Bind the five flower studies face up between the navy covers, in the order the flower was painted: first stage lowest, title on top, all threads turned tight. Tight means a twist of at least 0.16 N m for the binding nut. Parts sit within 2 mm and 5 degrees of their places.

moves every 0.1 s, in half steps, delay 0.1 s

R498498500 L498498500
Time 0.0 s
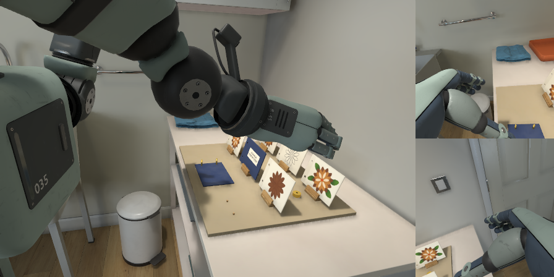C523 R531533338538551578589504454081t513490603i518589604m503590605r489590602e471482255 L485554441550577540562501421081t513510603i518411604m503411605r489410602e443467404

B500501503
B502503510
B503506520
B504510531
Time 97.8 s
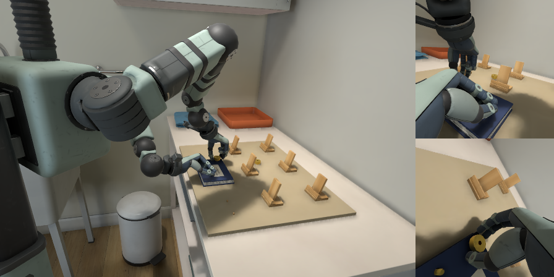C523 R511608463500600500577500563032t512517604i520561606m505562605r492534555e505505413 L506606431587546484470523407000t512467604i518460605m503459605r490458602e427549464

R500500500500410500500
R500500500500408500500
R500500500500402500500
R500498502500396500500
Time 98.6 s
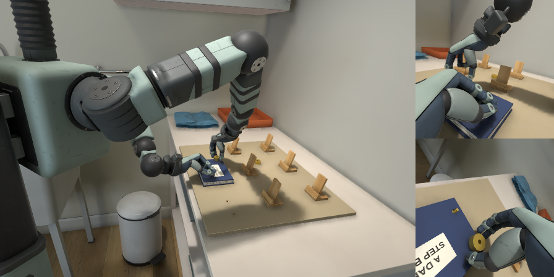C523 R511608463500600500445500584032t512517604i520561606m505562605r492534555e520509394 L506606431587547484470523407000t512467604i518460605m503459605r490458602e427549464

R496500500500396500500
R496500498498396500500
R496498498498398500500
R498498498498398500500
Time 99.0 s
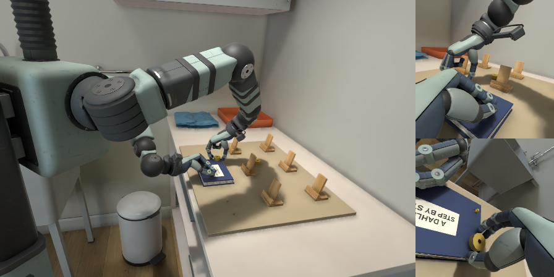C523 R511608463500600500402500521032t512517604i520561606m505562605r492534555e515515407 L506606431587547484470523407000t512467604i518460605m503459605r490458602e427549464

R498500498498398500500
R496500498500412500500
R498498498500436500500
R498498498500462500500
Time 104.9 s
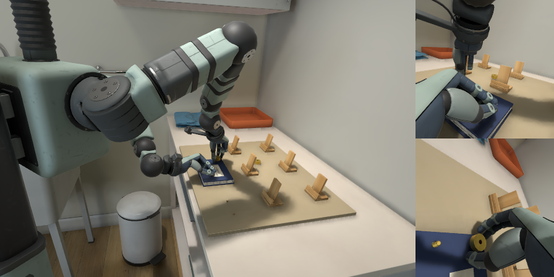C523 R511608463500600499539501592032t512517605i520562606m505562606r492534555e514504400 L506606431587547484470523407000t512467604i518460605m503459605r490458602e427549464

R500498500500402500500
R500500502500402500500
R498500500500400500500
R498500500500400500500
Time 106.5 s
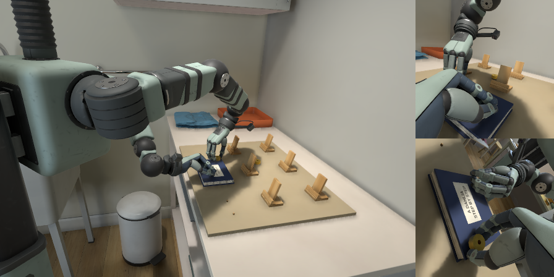C523 R511608463500600500425500433023t512521605i520556606m506557606r492534555e502527424 L506606431587547484470523407000t512467604i518460605m503459605r490459601e427548464

Rt500499500i500498500m500494500
Rt500502499i500496499m500498499
Rt501509498i499494498m499496498r500500499
R500500500500502500500t501515496i499492497m499494497r500500497
R500500500500514500500t501516496i498491497m499493497
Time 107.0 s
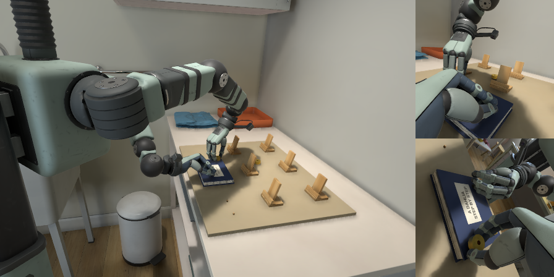C523 R511608463500600500426500433020t513522605i520554606m506554606r492534555e501527424 L506606431587547484470523407000t512467604i518460605m503459605r490458601e427548464

R500500500500532500500i498490497m500492497
R500498498500560500500m500493497r500500498
R500498498500584500500t502514496r500500498
R500500498500596500500r500500498
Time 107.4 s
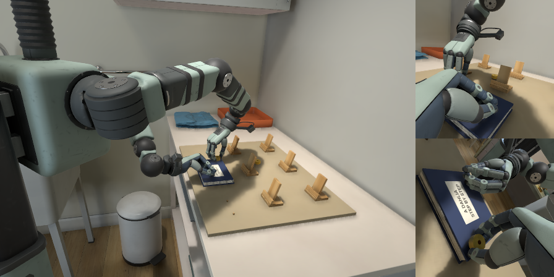C523 R511608463500600500412500453017t512523604i520553606m505553605r492534552e505525421 L506606431587547484470523407000t512467604i518460605m503459605r490459601e427548464

R500500500500598500500
R500500498502600502500r500500498
R500500498502600500500
R500500498500600500500t503513496i498491497r500501498e531470429
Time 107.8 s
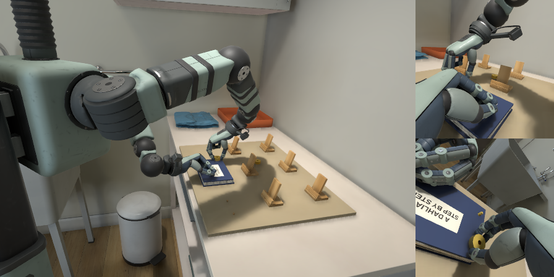C523 R511608463500600500403500524017t512523604i520553606m505553605r492534550e514516408 L506606431587547484470523407000t512467604i518460605m503459605r490459601e427548464

R500500498500600500500t503514496i498490497
R500500498500598500500
R500500498500600500500r500501499
R498500498500600500500
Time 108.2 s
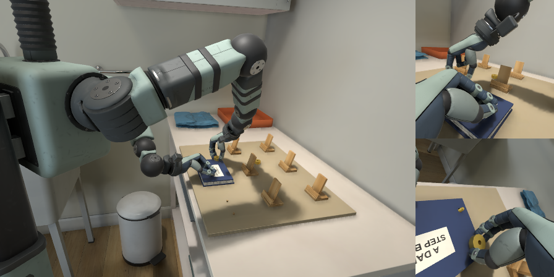C523 R511608463500600500445500584017t512523604i520553606m505553605r492535548e520510394 L506606431587547484470523407000t512467604i518460605m503459605r490459601e427549464

R498500498500600500500
R498500498500598500500e486488522
R498500498500596500500
R498500498500592500500
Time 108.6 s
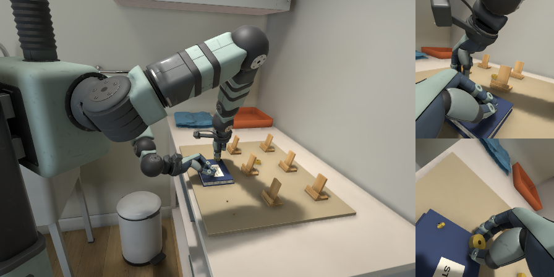C523 R511608463500600500517500599017t512524604i520553606m505553605r492536547e519506393 L506606431587547484470523407000t512467604i518460605m503459605r490459601e427549464

R496500500500590500500
R496500500498594500500
R496498500498598500500
R496498500498600498500
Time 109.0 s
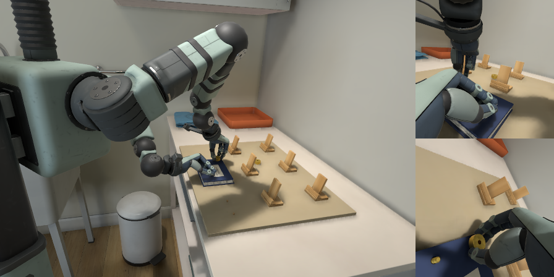C523 R511608463499600500576501565017t512524604i520554606m505553605r492536547e508505409 L506606431587547484470523407000t512467604i518460605m503459605r490459601e427549464

R496500500500598498500
R496500500500584500500
R496498500500560500500e453514539
R496498500498534500500t501507499i499495499m500497499
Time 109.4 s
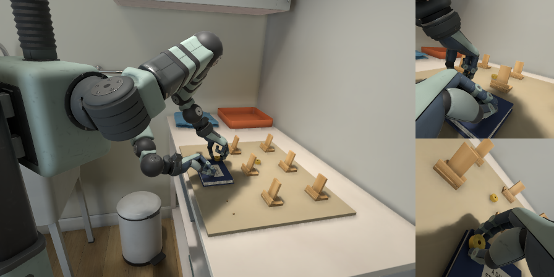C523 R511608463500600501600500502017t512524604i520553606m505553605r492536547e496510423 L506606431587547484470523407000t512467604i518460605m503459605r490459601e427549464

Rt500499500i500501500m500500501
Rm500501500
R498500498500500500500
Rt500499500i499500500m500501499
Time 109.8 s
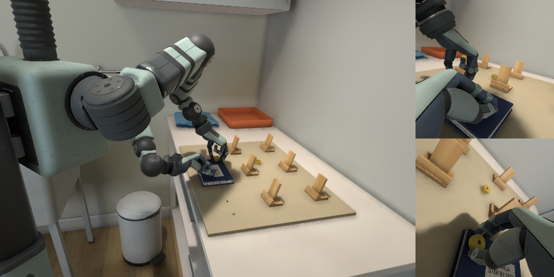C523 R511608463500600500599500487021t512522604i521555606m505555606r492536547e492511426 L506606431587547484470523407000t512467604i518460605m503459605r490459601e427548464

Rt500498500i500501500
Rt500495500i499505499m500505499r500500501
Rt501495500i499508498m500508499r500499504
Rm500506500r500498505
Rt501499500i500503500m500502500r500498505
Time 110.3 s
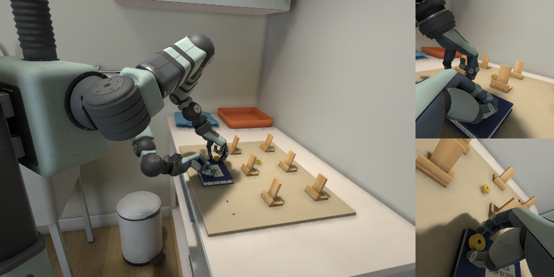C523 R511608463500600500599500487029t512518604i520560605m505560605r492535548e491511427 L506606431587547484470523407000t512467604i518460605m503459605r490459601e427548464

Ri500499500r500499504
Ri500498501r500500503
hold
hold
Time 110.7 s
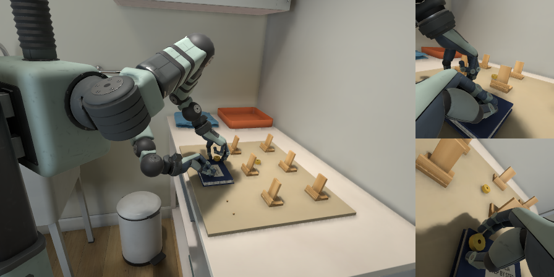C523 R511608463500600500599500487032t513517604i520562605m505562605r492534554e491511427 L506606431587547484470523407000t512467604i518460605m503459605r490459601e427549464

Rr500500501
hold
R500498500
R500498500500490500500
R500498500500474500500
R502500500500450500500
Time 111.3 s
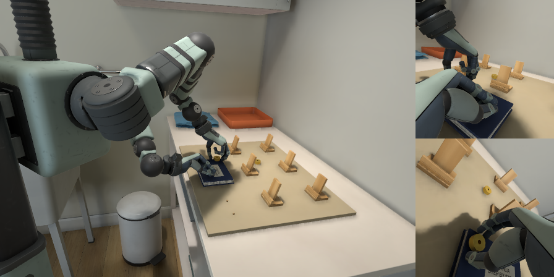C523 R511608463500600500600500492032t513517604i519562606m505562605r492534555e492510426 L506606431587546484470523407000t512467604i518460605m503459605r490459601e427549464

R502500500500424500500
R500500500500406500500
R498498498500402500500
R500498498500404500500
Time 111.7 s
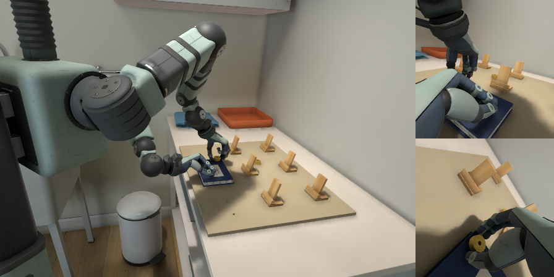C523 R511608463500600499587500549032t513517604i519562606m505562605r492534555e498504419 L506606431587546484470523407000t512467604i518460605m503459605r490459601e427549464

R502500498500406500500
R502500500500408500500
R500500500500406500500
R500500500500404502500
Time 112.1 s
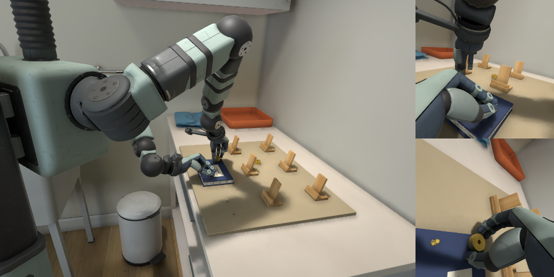C523 R511608463500600499536500593032t513517604i519562606m505562605r492534555e512502402 L506606431587547484470523407000t512467604i518460605m503459605r490459601e427548464

R500500502500400502500
R500500502500398500500
R500500500500398500500
R498500500500400500500
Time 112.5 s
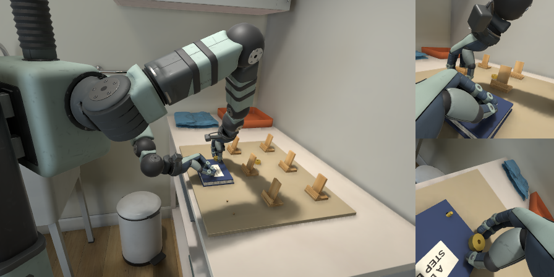C523 R511608463500600500463500593032t513517604i519562606m505562605r492534555e517505396 L506606431587547484470523407000t512467604i518460605m503459605r490459601e427548464

R498500500500400500500
R498498500500400500500
R498500498500400500500 Lt500497498
R496500498498400500500
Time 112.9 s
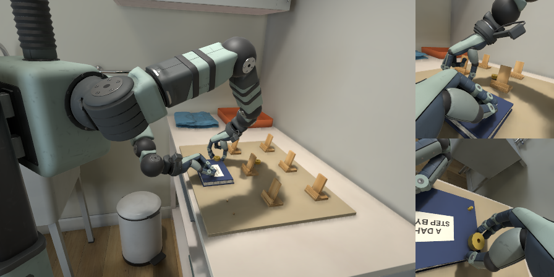C523 R511608463500600501410500543032t513517604i519562606m505562605r492534555e515512404 L506606431587547484470523407000t512467604i518460605m503459605r490459601e427548464

R496500498498402500500
R498500498500402500500
R498500498500402500500
R498498498498412500500t500503500i500496499m500498500
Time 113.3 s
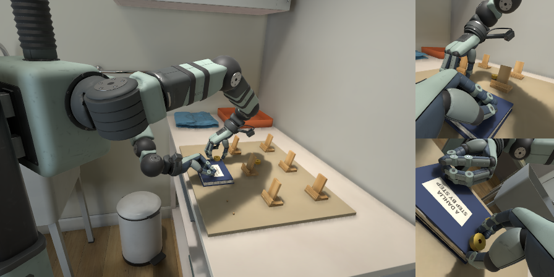C523 R511608463500600501405500470032t513517604i519562606m505562605r492534555e509524417 L506606431587547484470523407000t511467603i518460605m503459605r490459601e427548464

R498498498498436498500t500505500i500494499m500496500e467526533
R498498498500462498500i500494500m500496500
R498498498500482500500t500504500m500496500 Lt501496499
Rt500504500i500501500m500496500
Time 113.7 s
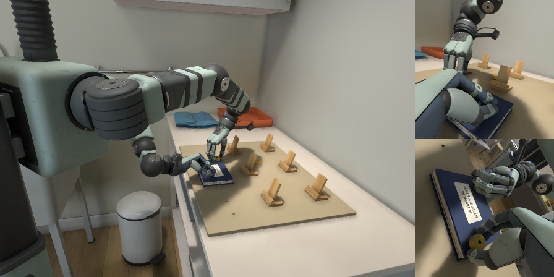C523 R511608463500600500426500433023t513521604i520557605m505558605r492534555e502529424 L506606431587547484470523407000t511467603i518460605m503459605r490459601e427549464

Rt500504500m500496500
Rt500499500m500495500
Rt500504499i500496499m500498499
R498500500500508500500t501509497i500493499m500496498r500500498
R500500500500522500500t501511497
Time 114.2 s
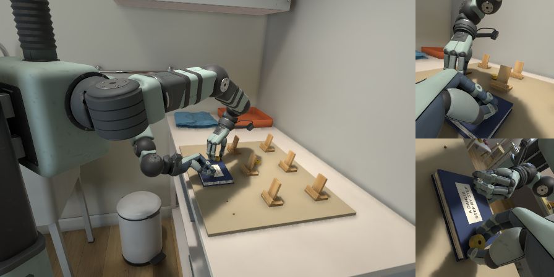C523 R511608463500600500426500432021t513522605i520557605m505555606r492534555e502530424 L506606431587547484470523407000t512467604i518460605m503459605r490459601e427549464

R500500500500542500500r500500497
R500498498500570500500t501509498i499495499
R500498498500590500500t501508498r500500498
R498500498500596500500t501509498i499494499m500496499r500500498
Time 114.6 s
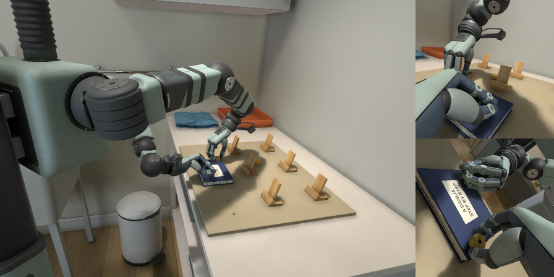C523 R511608463500600500409500459018t512525604i521555605m505555605r492534553e507526420 L506606431587547484470523407000t512467604i518460605m503459605r490459601e427549464

R498500500502598500500t501508498i499495499r500500498
R500500500502600500500r500500498
R500500500500600500500t502509498r500500498
R500500500500600500500r500500498e523460440
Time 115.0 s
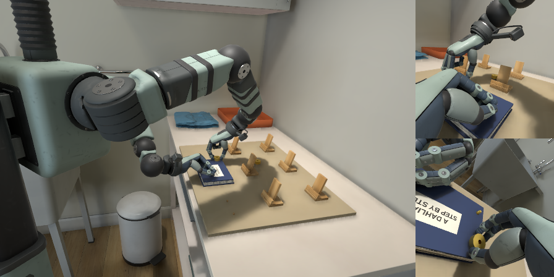C523 R511608463500600500405500531018t512524604i521555605m505555605r492534550e514515408 L506606431587547484470523407000t512467604i518460605m503459605r490459601e427549464

R500500500500600500500t502510497i498494498m500496498r500501498
R500500500500598500500t502512497m500495498
R500500502500598498500t502513496i498493498
R500498502500600498500r500501499
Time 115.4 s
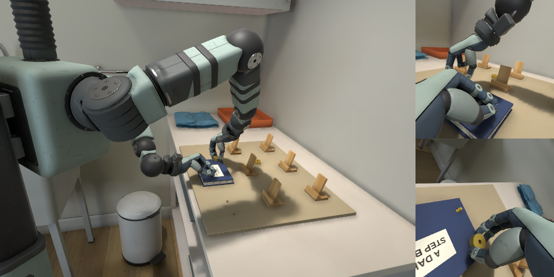C523 R511608463499600499452500588018t513525604i520555605m505555605r492535548e518507396 L506606431587547484470523407000t512467604i518460605m503459605r490459601e427549464

R500498502502600500500i499492498
R500500502502598500500
R500498502500596500500e463488553
R500498502500592498500t501510497i499493498r500501500
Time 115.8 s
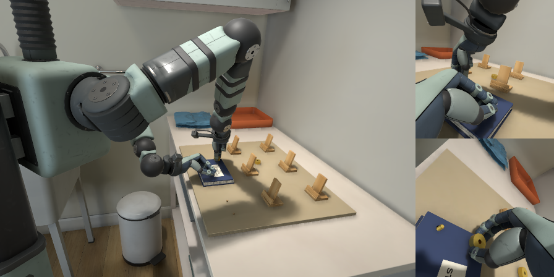C523 R511608463499600500524500597018t513525604i520555605m505555605r492535547e514503398 L506606431587547484470523407000t512467604i518460605m503459605r490459601e427549464

R500498502500592498500t501509497i499494498m500496498
R500498502500596500500t501511497i499493498
R500498502502600500500t502513496m500495498
R500498500502600500500
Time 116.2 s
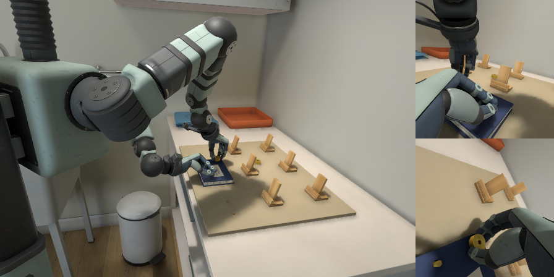C523 R511608463500600499580501560018t512524604i520554605m505554604r492536547e502502414 L506606431587547484470523407000t512467604i518459605m503459605r490459601e427549464

R500498500500594500500i498494498
R500498500500574500500
R500498500500552500500t502510498i499495499m500497499
R500498498500528500500t501503500i500498500m500499500 Lt501496499
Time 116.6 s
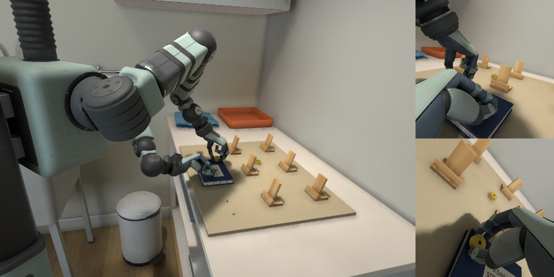C523 R511608463500600500600500499018t512524604i520554605m505554605r492536547e492509425 L506606431587546484470523407000t512467604i518459605m503459605r490459601e427549464

Rt500499500i501500500m500501500
Li500500499
Rt500499500i500501500
Rt500499500m500501500
Rt500497500i500503500m500503500
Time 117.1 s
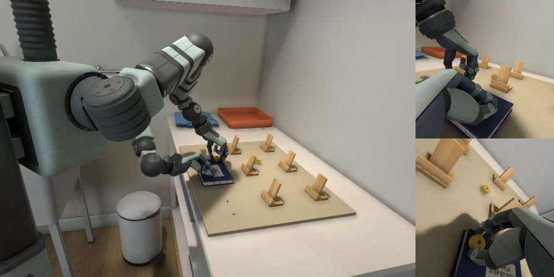C523 R511608463500600500599500487022t512522604i521556605m504556605r492536547e491510427 L506606431587547484470523407000t512467604i518460605m503459605r490459601e427549464

Rt501496500i499506500m500505500r500499502
R500500500t501496500i499505500r500499504
Rm501503500r500499504
Rr500499505
Rr500499504
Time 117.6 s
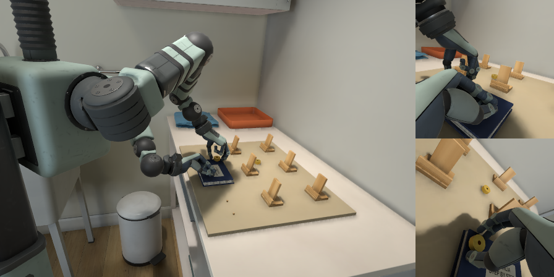C523 R511608463500600500599500487031t512518604i520561605m505561605r492535550e491510427 L506606431587546484470523407000t512467604i518460605m503459605r490459601e427549464

Rr500499504
hold
hold
R500500498500484500500
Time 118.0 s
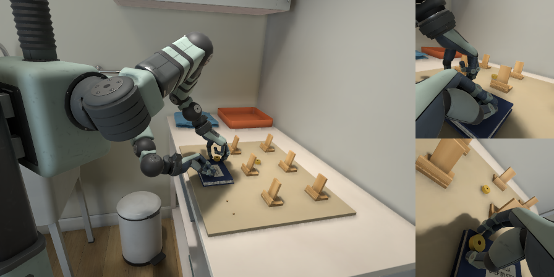C523 R511608463500600500599500487031t513517604i520562605m505561605r492534555e491510427 L506606431587546484470523407000t512467604i518460605m503459605r490459601e427549464

R500500498500464500500
R500498498500438500500
R498500500500416500500e543470455 Lt500496499
R500500500500404500500 Li500499500
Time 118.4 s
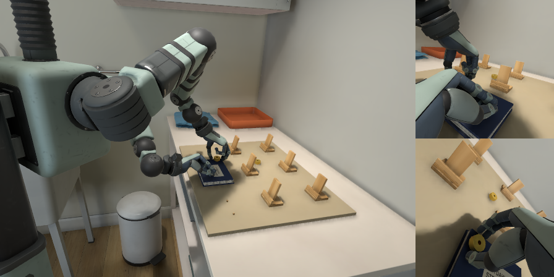C523 R511608463500600500599500513031t513517604i520562605m505561605r492534555e493507423 L506606431587546484470523407000t512467604i518460605m503459605r490459601e427549464

R500500498500402500500
R500500498500404500500
R500500500500406500500
R500500500500406500500
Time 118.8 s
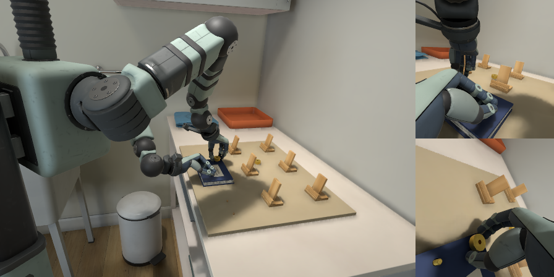C523 R511608463500600500566500575031t513517604i520562605m505561605r492534555e506501409 L506606431587547484470523407000t511467604i518460605m503459605r490459601e427549464

R500498500500406500500e549518435
R500498500500404500500
R500500500500400500500
R500500500500398500500
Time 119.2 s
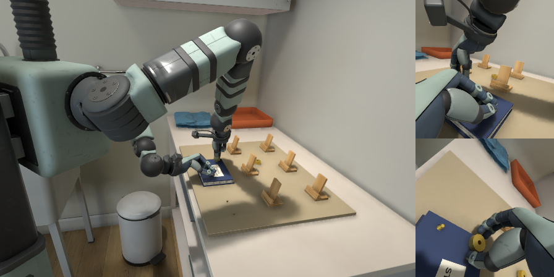C523 R511608463500600500502500600031t513517604i520562605m505561605r492534555e517504395 L506606431587547484470523407000t511467604i518460605m503459605r490459601e427549464

R500500500500398500500
R498500500500400500500 Lt501497499
R498500500500400500500
R498500500500400500500
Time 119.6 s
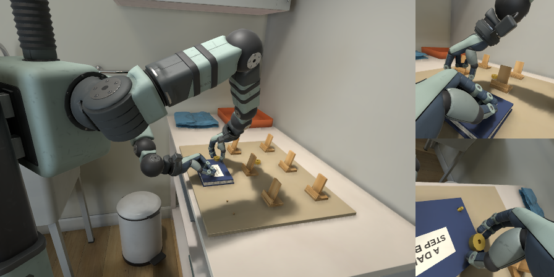C523 R511608463500600500433500574031t513517604i520562605m505561605r492534555e517509399 L506606431587547484470523407000t511467604i518460605m503459605r490459601e427549464

R498500498498400500500
R496500498498400500500
R498500498500400500500
R498500498500402500500
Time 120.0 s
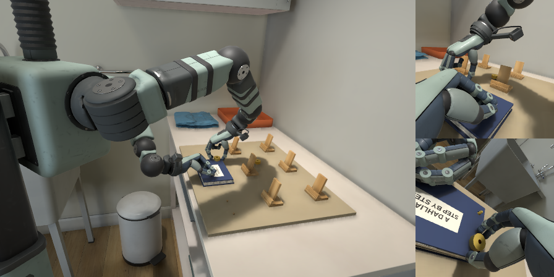C523 R511608463500600500400500508031t513517604i520562605m505561605r492534555e512519412 L506606431587547484470523407000t512467604i518460605m503459605r490459601e427549464

R498498498498406498500t500501500i500499500
R496498500498422498500t500504500i500495500m500496500
R498498500500444500500t500505500
R498500498500470500500i500494500m500496500e484510514
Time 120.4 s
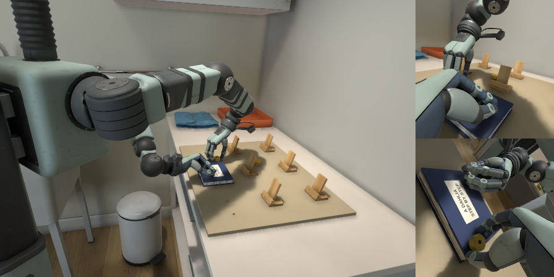C523 R511608463500600500418500443029t513519604i520560606m505561605r492534555e504529422 L506606431587547484470523407000t512467604i518460605m503459605r490459601e427549464

Rt500504500i500494500m500496500
R498498498t500504500i500494500m500496500
Rt500499500i500499499m500496500
R500500500500500500500t500501500i500498499m499500500
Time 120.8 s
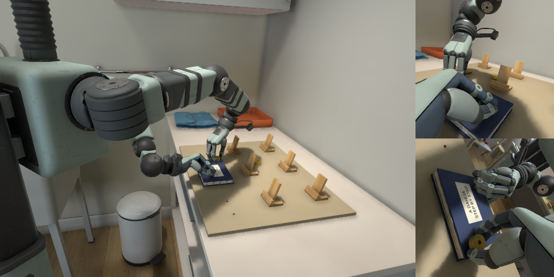C523 R511608463500600500426500433021t513522605i520555606m505556605r492534555e502529424 L506606431587547484470523407000t512467604i518460605m503459605r490459601e427549464

R500500500t501507498i499495498m500498499r500500499
R500498498500512500500t501512497i499492498m500496498r500500497
R500498498500528500500t501510497
R498500500500554500500
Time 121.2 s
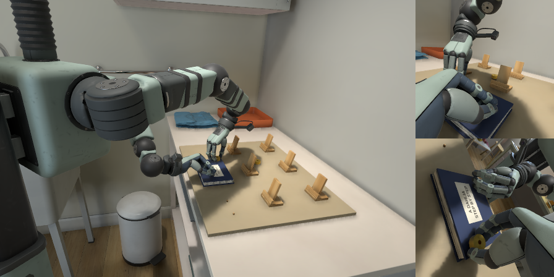C523 R511608463500600500424500435019t513523604i520554605m505555605r492534554e503529423 L506606431587547484470523407000t512467604i518460605m503459605r490459601e427549464

R498498500500580500500r500500498
R500498498500594500500r500500498
R500498500500598500500r500500498
R500498500500600500500
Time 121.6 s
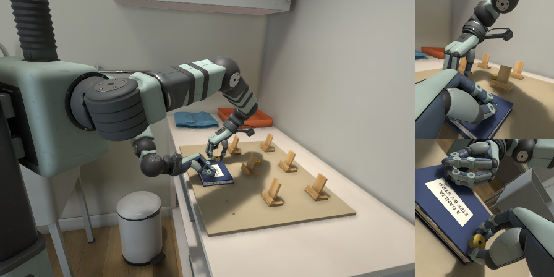C523 R511608463500600500401500483018t512524604i521554605m505555605r492534551e509523416 L506606431587547484470523407000t512467604i518460605m503459605r490459601e427549464

R500498500502600500500m500495499r500500498
R500498500502598500500t502509498m500496499e527458437 Lt501496499
R500498500500600500500r500500498
R500500500500600500500r500501498
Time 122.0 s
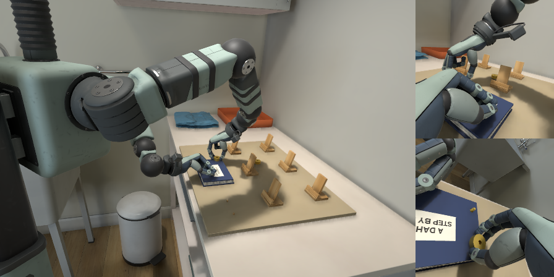C523 R511608463500600500416500555018t512524604i521554605m505555605r492534549e516512403 L506606431587547484470523407000t512467604i518459605m503459605r490459601e427549464

R500500500500598500500
R500498500500598498500
R500498500500600498500t504510498i498493498m499495498r500501499
R500498500502600500500t504511497i498492498m499494498
